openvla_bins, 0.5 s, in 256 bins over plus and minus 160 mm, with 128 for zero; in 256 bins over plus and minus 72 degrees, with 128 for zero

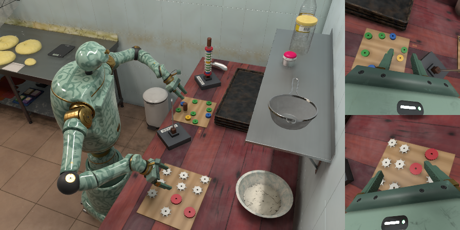R -26 308 1438, 73 44 52, 14 65 -75, 110. L 70 -127 1841, 69 67 27, -34 63 -70, 48. Base. Camera 2120, -4 -75 -66

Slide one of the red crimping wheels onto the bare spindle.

137 143 130 128 131 131 155 154 138 136 128 127 127 110 128 128 128
